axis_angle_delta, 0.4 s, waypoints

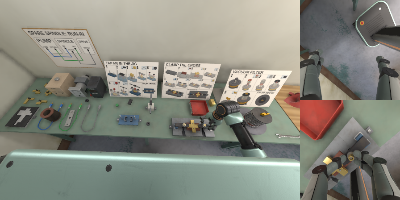R 360 -369 940, 0 0 -100, -69 -72 0, 17, tips 0 -18 146, 12 16 146, -12 17 146. L 108 330 832, 0 0 -100, -64 -77 0, 126, tips 0 75 145, 12 -74 147, -12 -74 147. Base. Camera 120 2 1609, 54 2 -84, 3 -100 0

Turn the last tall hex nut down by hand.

right position: -0.2 0.1 -0.1; rotation: 0.00 0.00 1.00 33.3; gripper: 1.6; thumb: 0.0 0.1 0.0; index: 0.0 0.0 0.0; middle: 0.0 0.0 0.0
left position: 0.0 0.0 0.0; rotation: 0.99 -0.01 -0.11 0.1
base: 0.0 0.0 0.0
